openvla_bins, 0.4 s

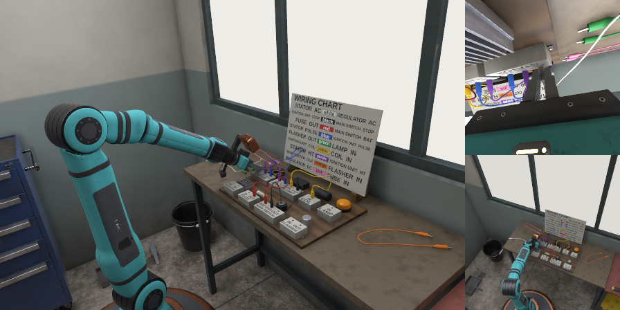R 108 52 1393, 79 32 52, -43 -32 85, 10. Base. Camera 658, -10 -92 -39

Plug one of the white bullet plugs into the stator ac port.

128 128 128 128 128 128 1 128 128 128
